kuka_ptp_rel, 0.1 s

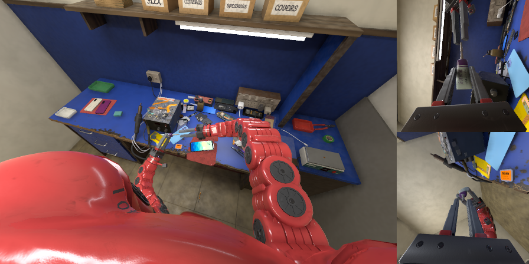R joints -13 31 0 -14 82 -25 154, 558 238 175, -19 94 -27, -37 -33 -87, 19. L joints 64 0 -3 16 110 -29 -22, 535 322 148, 90 -24 38, 33 -22 -92, 32. Torso joints 706. Camera 155 21 804, 57 16 -81, 28 -96 0

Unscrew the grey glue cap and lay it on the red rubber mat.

R: PTP_REL {A1 -0.44, A2 -0.07, A3 -0.09, A4 0.07, A5 0.37, A6 0.19, A7 1.93}
R: GRIP(0.0)
L: GRIP(29.8)
